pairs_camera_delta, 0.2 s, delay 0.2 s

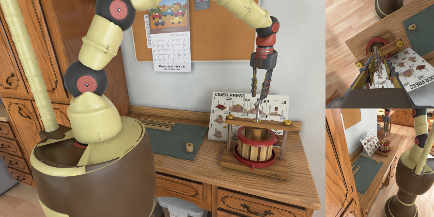R 434 -68 901, 7 91 41, -64 -27 72, 31. Base. Camera 699, -9 -92 -39

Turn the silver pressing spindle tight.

position x=-28 y=+2 z=+41 rotation rx=-1.7 ry=-16.1 rz=-7.0 grip=-31 | base forward=+0 left=+0 turn_left=+0.0
